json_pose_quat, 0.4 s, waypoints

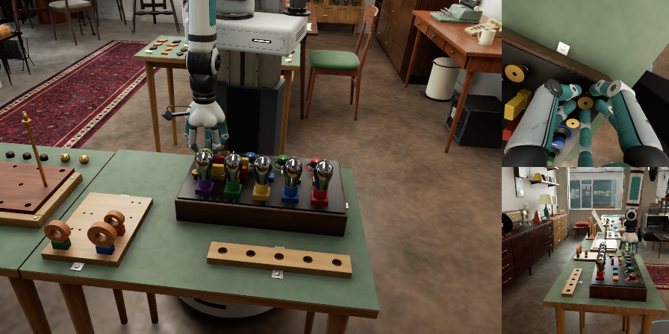R 382 44 94, 0 0 -100, -95 32 0, 32, tips 0 -24 147, 23 -7 146, 15 20 146, -14 20 147, -23 -7 147. Base. Camera 1265 424 633, -82 -23 -53, -29 96 3
{"arm": {"position": [0.382, 0.044, 0.094], "rotation": [0.001, -0.585, 0.811, 0.000], "gripper": 0.032, "thumb": [0.000, -0.024, 0.147], "index": [0.023, -0.007, 0.146], "middle": [0.015, 0.020, 0.146], "ring": [-0.014, 0.020, 0.147], "little": [-0.023, -0.007, 0.147]}, "base": [0.000, 0.000, 0.000]}

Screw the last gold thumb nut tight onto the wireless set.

{"arm": {"position": [0.381, 0.044, 0.094], "rotation": [0.000, -0.408, 0.913, 0.000], "gripper": 0.007, "thumb": [0.000, -0.015, 0.147], "index": [0.015, -0.005, 0.147], "middle": [0.010, 0.014, 0.146], "ring": [-0.009, 0.012, 0.147], "little": [-0.015, -0.005, 0.147]}}
